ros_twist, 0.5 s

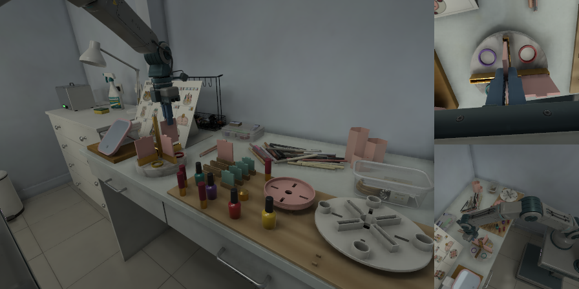R 644 231 152, 0 -1 -100, -10 -99 1, 4. Base. Camera 177 -368 349, 72 59 -37, 61 -79 -7

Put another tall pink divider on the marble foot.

twist: {linear: {x: 0.000, y: -0.002, z: -0.022}, angular: {x: 0.00, y: -0.02, z: 0.00}}
gripper: {position: 0.000}
cmd_vel: {linear: {x: 0.000, y: 0.000}, angular: {z: 0.000}}
